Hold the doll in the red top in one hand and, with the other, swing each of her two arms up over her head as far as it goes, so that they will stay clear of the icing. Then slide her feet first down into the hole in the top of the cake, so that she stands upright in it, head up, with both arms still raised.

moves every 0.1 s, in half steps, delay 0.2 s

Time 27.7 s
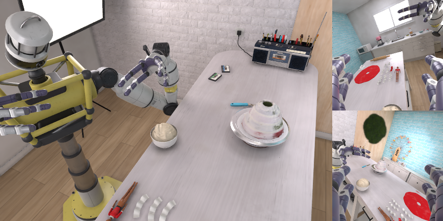C539 R375626424597507524525469408202t529383735i529616735m471616735r471384735e230703349 L462659509475507404410535526202t529617735i529383734m471383734r471617734e489770606

hold
Le497498516
Le493494538
Le490492550
Le486492553
Le486492553
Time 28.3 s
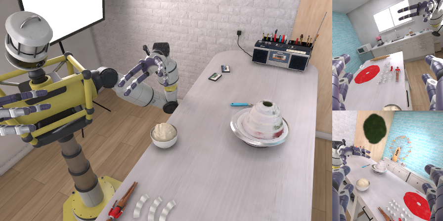C539 R375626424597507524525469408202t529383735i529616735m471616735r471384735e230703349 L462659509475507404410535526202t529617735i529383734m471383734r471617734e488768613

Le486492548
Le488494538
hold
hold
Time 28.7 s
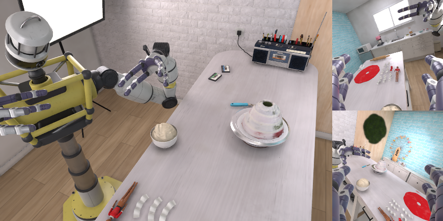C539 R375626424597507524525469408202t529383735i529616735m471616735r471384735e230703349 L462659509475507404410535526202t529617735i529383734m471383734r471617734e486766624

hold
hold
hold
hold
hold
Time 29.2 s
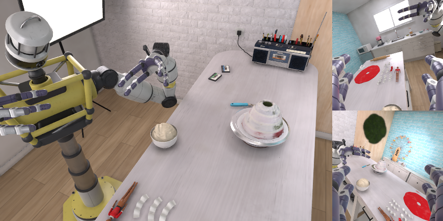C539 R375626424597507524525469408202t529383735i529616735m471616735r471384735e230703349 L462659509475507403410535526202t529617735i529383734m471383734r471617734e485766624

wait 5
R504506500499500502500t500511500i500490500m500490500r500510500
R510516498496500505500t500512500i500488500m500488500r500512500
R519528497493500512500t500511500i500489500m500489500r500511500
R526542496489498517500t500506499i500490499m500490499r500510499
R535556495486498522500t500505500i500489500m500489500r500511500
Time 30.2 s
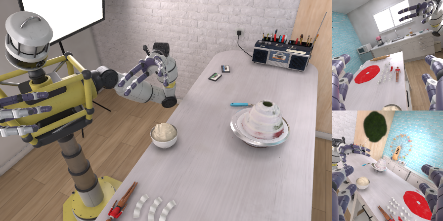C539 R377630424596512524527467409183t529395735i529605735m471604735r471396735e232702348 L461659509475507403410535526202t529617735i529383734m471383734r471617734e485766624

R542568492485498526500t500505500i500489500m500489500r500511500
R547574492481498529500t500507500i500488500m500488500r500512500
R549578492480498531500t500508500i500489500m500489500r500511500
R548578494482498532500t500508500i500489500m500489500r500511500
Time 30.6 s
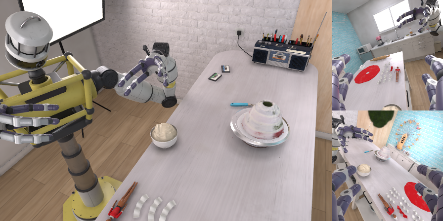C539 R386645422592532524536462415163t529403735i529591735m471591735r471409735e240697347 L462659509475507403410535526202t529617735i529383734m471383734r471617734e485766624

R549576492482498532500t500508500i500488500m500488500r500512500
R549576492480496531500t500509500i500488500m500488500r500512500
R549576492480496531500t500509500i500488500m500488500r500512500
R549578492482496532500t500510500i500488500m500488500r500512500
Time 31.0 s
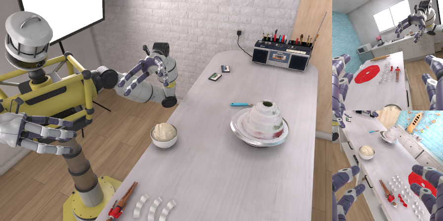C539 R396663420581554522548460422137t529414735i529577735m471577735r471424735e254691346 L462659509475507404410535526202t529617735i529383734m471383734r471617734e485766624

R551578491482496532500t500510500i500488500m500488500r500512500
R551578491482494532500t500510500i500488500m500488500r500512500
R551576493483494530500t500510500i500488500m500488500r500512500
R551578493483494530500t500510500i500488500m500488500r500512500
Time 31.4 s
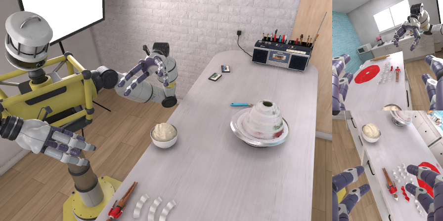C539 R408684418563576518563464431107t529428735i529561735m471561735r471440735e271685348 L462659509475507404410535526202t529617735i529383734m471383734r471617734e485766624

R551578491483494530500t500511500i500488496m500488496r500512496
R553578492483492530500t500512500i500488488m500488488r500512488
R552578494484492528500t500512500i500489483m500489483r500512481
R552578494484492528500t500512498i500490481m500490481r500510481
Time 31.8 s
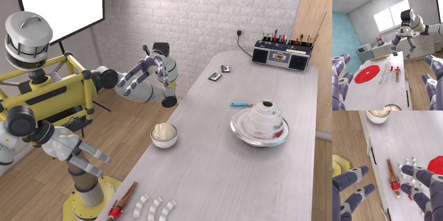C539 R417700417545588513574472439080t529440735i529546730m471546730r471454730e290681352 L462659509475507404410535526202t529617735i529383734m471383734r471617734e485766624

R555576493486492529500t500512490i500496490m500496490r500504490
R557578494486492529500t500512484i500497493m500497493r500502494e592484543
R557576494486492527500t500511481r500501498e592482550
R551566493488492523500t500509491i500497497m500497497r500503497
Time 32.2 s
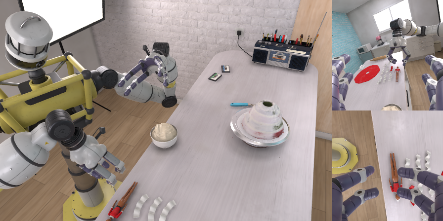C539 R428718415522597508584486448055t529457725i529537713m471537713r471463712e310679361 L462659509475507404410535526202t529617735i529383734m471383734r471617734e485766624

R544558495487494521500t500507502i500489495m500489495r500511495
R536542496489496515500t500499503i500501500m500501500r500499500e552476537
R527532498492496510500t500499494i500502501m500502501r500498501e532464527
R519520495494498504500t500503491i500501502m500501502r500499502e521474517
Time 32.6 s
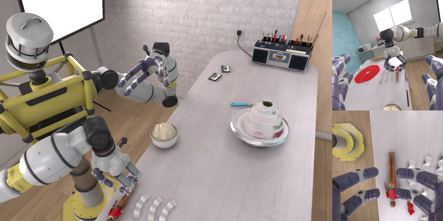C539 R436731413503600503589499454039t529465719i529530708m471530708r471470708e327676371 L462659509475507404410535526202t529617735i529383734m471383734r471617734e486766624

R514516497496500500500t500500494i500502501m500502501r500498501e511494509
R507508499496500498500e503496503
hold
hold
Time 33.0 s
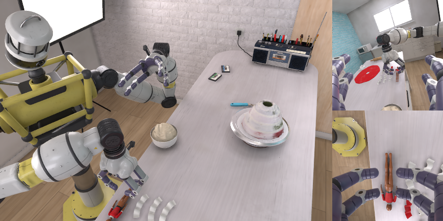C539 R439734413499600500589501455044t529465711i529535710m471535710r471465710e331672374 L462659509475507404410535526202t529617735i529383734m471383734r471617734e485766624

hold
R500506500
R502514501
R504528500
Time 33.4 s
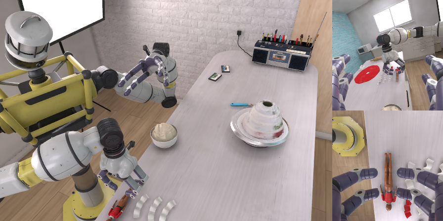C539 R439734413500600500589500455045t529464711i529535710m471535710r471465710e330672374 L462659509475507404410535526202t529617735i529383734m471383734r471617734e485766624

R505538498
R503542499
R500540500
R500536500501500498500
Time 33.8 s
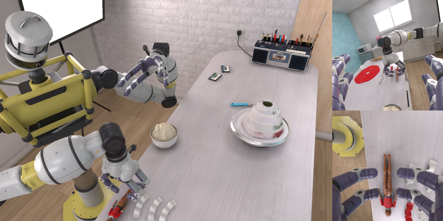C539 R440742412500600500589500455045t529464711i529535710m471535710r471465710e331677374 L462659509475507403410535526202t529617735i529383734m471383734r471617734e485766624

R500530500
R500524500
R500518500
R500512500
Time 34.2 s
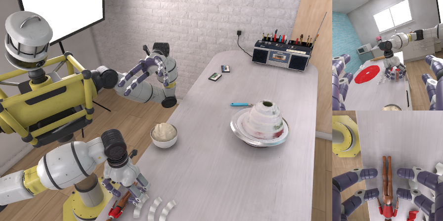C539 R440749413500600500589500455045t529464711i529535710m471535710r471465710e330681373 L462659509475507404410535526202t529617735i529383734m471383734r471617734e485766624

R501508498
hold
hold
hold
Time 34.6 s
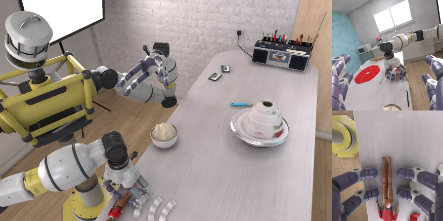C539 R440751412500600500589500455045t529464711i529535710m471535710r471465710e330682373 L462659509475507404410535526202t529617735i529383734m471383734r471617734e485766624

R500502500
R500504500
hold
hold
R500500500m500501500
Rr500499501
hold
Rr500499500
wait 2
Rt500506500i500495500m500495500r500505500
hold
Ri500495500
Rt500503500i500495500m500495500r500505500
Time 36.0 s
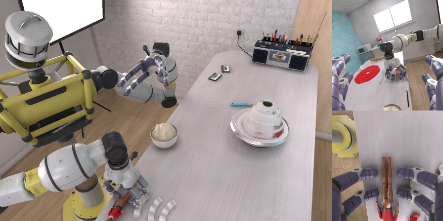C539 R440751412500600500589500455038t529468711i529532710m471533710r471468710e330682373 L462659509475507404410535526202t529617735i529383734m471383734r471617734e485766624

Ri500495500m500495500r500505500
Rt500502500i500495500m500495500
Rt500503500i500495500m500495500r500505500
Rt500504500i500495500m500495500r500505500
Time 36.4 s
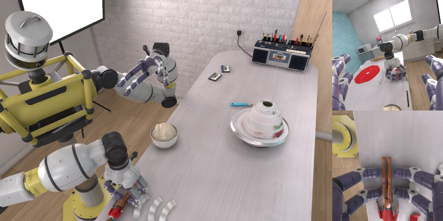C539 R440751412500600500589500455029t529471711i529526710m471527710r471473710e330682373 L462659509475507404410535526202t529617735i529383734m471383734r471617734e485766624

Rt500504500i500495500m500501500r500499500
R500500500t500504500i500501500m500501500r500499500
Rt500501498i500497498m500496498r500504498
Rt500505496i500490495m500488495r500512495
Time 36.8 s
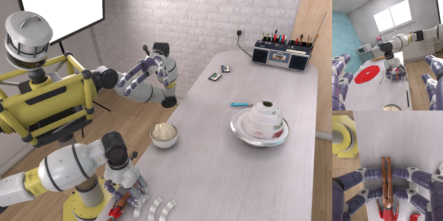C539 R440751412500600500589500455023t529476711i529524711m471527711r471473711e330682373 L462659509475507403410535526202t529617735i529383734m471383734r471617734e485766624

Rt500509494i500482491m500481491r500519491
Rt500511494i500482491m500481491r500520490
Ri500483492
Rr500520490
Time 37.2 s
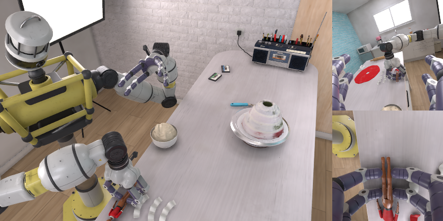C539 R440751412500600500589500455018t529476710i529520708m471522709r471474710e330683373 L462659509475507404410535526202t529617735i529383734m471383734r471617734e485766624

hold
Rt500512494m500483493r500521490
hold
R500498500 L501498498t500488500i500512500m500512500r500488500
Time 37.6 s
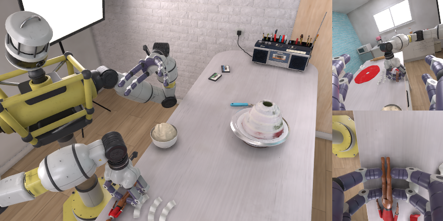C539 R440751412500600500589500455018t529476710i529519708m471522708r471474711e330682373 L462659509475507404410535526202t529617735i529383734m471383734r471617734e485766624

R500496500 L502494496
R500492500e498490499 L501488492t500489500i500511500m500511500r500489500
R500486500e499484502 L502480486t500494500i500511500m500511500r500489500
R500478500 L503470477t500495500i500511500m500511500r500489500e530460511
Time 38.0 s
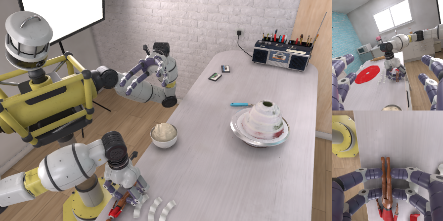C539 R440750412500600500589500455017t529476710i529519708m471521708r471474712e330682373 L462658508475507404410535526184t529605735i529395735m471395735r471605735e486764624

R500476500 L506466470t500495500i500511500m500511500r500489500e529450512
R501464498500498500500 L508458460t500493500i500511500m500511500r500489500
R497466501500496500500 L510460450t500492500i500511500m500511500r500489500
R500460500502486496500 L516464437t500492500i500511500m500511500r500489500
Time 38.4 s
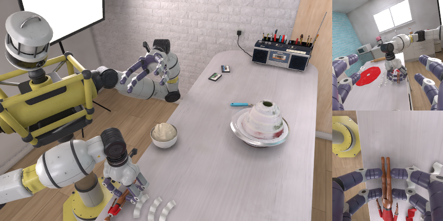C539 R440743412500600501590500456017t529476710i529519708m471521708r471474712e330677373 L463649500474508404410535527159t529596735i529411735m471411735r471589735e494752628

R498454499502472494500 L518468427t500492500i500511500m500511500r500489500
R496456498503462493500 L513478427497500501500t500491500i500511500m500511500r500489500
R499462497506456492500 L513494438500500500500t500491500i500511500m500511500r500488500e517440516
R499468497505454489500 L509504447502500501500t500491500i500512500m500512500r500488500e513446516
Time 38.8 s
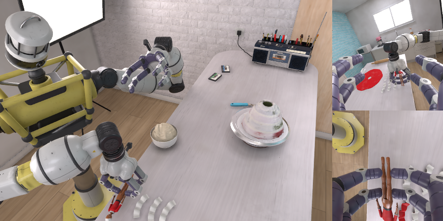C539 R440734412505600503598496478017t529476710i529519708m471521708r471474712e328674372 L466643484473510404411535529135t529585735i529424735m471424735r471576735e503733631

R498468499503454488500 L504510450506500502500t500491500i500512500m500512500r500488500
R499468497503454488500 L502516449508502501500t500490500i500512500m500512500r500488500
R499468497503454488500 L503520451508502501500t500490500i500512500m500512500r500488500
R499472497501458487500 L501520457508502501500t500491500i500512500m500512500r500488500
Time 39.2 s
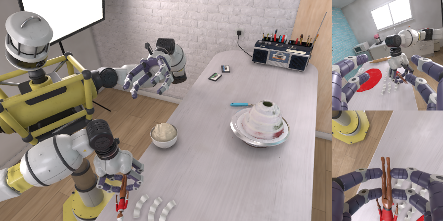C539 R440727412511599508599488510017t529476710i529519708m471521708r471474712e323675369 L467646474471515406411533532112t529574735i529437735m471437735r471563735e506717635

R499476497500466489500 L500516463508502501500t500489500i500512500m500512500r500488500
R499478497500470489500 L501512468508502501500t500488500i500512500m500512500r500488500
R499482497499474491500 L504510476506502500500t500488500i500512500m500512500r500488500
R498486499499480493500e490494493 L505506483504500500500t500488500i500513500m500513500r500487500e504470500
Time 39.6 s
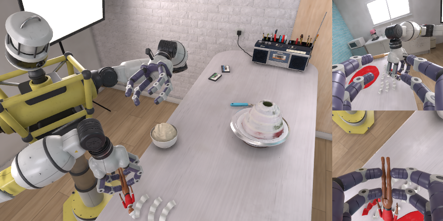C539 R440722412516598513590480538017t529476710i529519708m471521708r471474712e320676366 L467650465468522408412529537084t529561735i529451735m471451735r471549735e507698640

R500490500500486496500 L502506486502500501500t500487500i500512500m500512500r500488500e509498484
R501490498500488496500 L500506485502500501500t500487500i500506500m500506500r500494500e510502482
R499490497500490496500 L499504487504500500500t500487500i500504500m500504500r500496500e514510471
R499490497500488496500i500484493m500483493r500523488 L500502489504500500500t500498499i500502499m500502499r500498499e516520468
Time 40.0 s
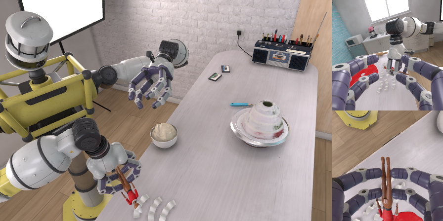C539 R440719412519597515583476550017t529476710i529519708m471521708r471474712e318676365 L468651462467524409412528539054t529544735i529465735m471465735r471535735e508695637

R501490498500486496500i500487495m500486494r500520489 L501504487504502500500t500494498i500512497m500512497r500488497
R502484496498476490500 L503506477506502500500t500497499i500503499m500503499r500497499
R498474495495462485500m500486495 L501506466510504502500t500488498i500512497m500512497r500488497
R498470490496456483500t500512493i500488495 L500506459513504501500t500500501i500494502m500495502r500506502
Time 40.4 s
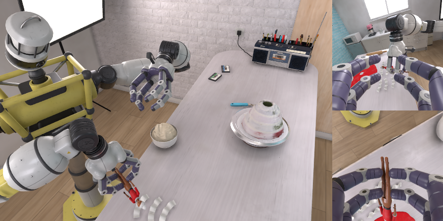C539 R440716411521596517574473561013t530477711i529516707m471519707r471476711e317676364 L468652459466527410412526541039t529536734i529472733m471472733r471527733e513700628

R498468488497456481500 L500506459513504499500t500499501
R498470488495456481500 L500500463513504499500i500492502m500492502
R498472490493458480500 L499496467513502501500
R498472488491458479500e477504488 L500494470513502501500r500501500
